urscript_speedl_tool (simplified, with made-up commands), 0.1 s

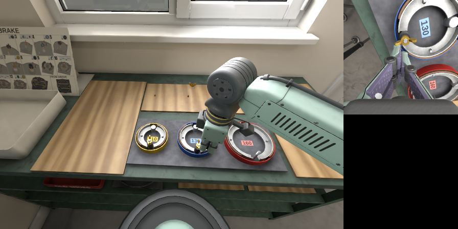R 111 410 233, 0 100 0, 33 0 94, 0. Base. Camera 494, 0 74 67, 100 0 0

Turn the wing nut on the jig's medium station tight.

speedl(in_tool([0.094, -0.038, -0.001, 0.00, 0.00, 0.00]), a=5)
rq_move(255)
set_base([0.000, 0.000, 0.00])
